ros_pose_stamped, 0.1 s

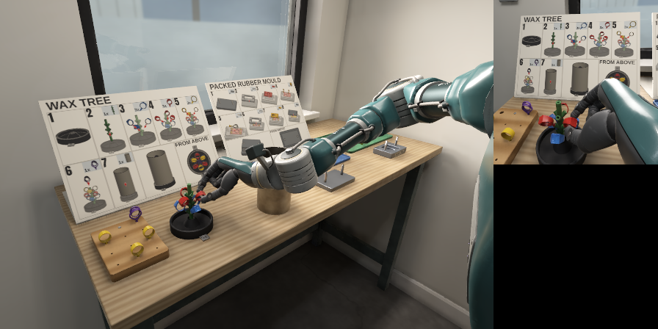R 561 -94 86, 51 51 -69, 85 -41 33, 6, tips 15 33 124, 16 61 125, 6 46 67, -10 42 58, -22 40 53. Camera 142 304 414, 55 -73 -41, -79 -61 2
pose: {position: {x: 0.5610, y: -0.0940, z: 0.0859}, orientation: {x: -0.744, y: -0.541, z: -0.388, w: 0.061}}
gripper: {position: 0.0056}
thumb: {thumb_x: 0.0147, thumb_y: 0.0325, thumb_z: 0.1239}
index: {index_x: 0.0157, index_y: 0.0608, index_z: 0.1246}
middle: {middle_x: 0.0063, middle_y: 0.0455, middle_z: 0.0666}
ring: {ring_x: -0.0100, ring_y: 0.0419, ring_z: 0.0582}
little: {little_x: -0.0220, little_y: 0.0401, little_z: 0.0526}

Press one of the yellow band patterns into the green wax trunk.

pose: {position: {x: 0.5552, y: -0.0967, z: 0.1144}, orientation: {x: -0.747, y: -0.540, z: -0.382, w: 0.067}}
gripper: {position: 0.0072}
thumb: {thumb_x: 0.0148, thumb_y: 0.0315, thumb_z: 0.1248}
index: {index_x: 0.0152, index_y: 0.0626, index_z: 0.1254}
middle: {middle_x: 0.0063, middle_y: 0.0433, middle_z: 0.0718}
ring: {ring_x: -0.0100, ring_y: 0.0399, ring_z: 0.0642}
little: {little_x: -0.0210, little_y: 0.0393, little_z: 0.0559}
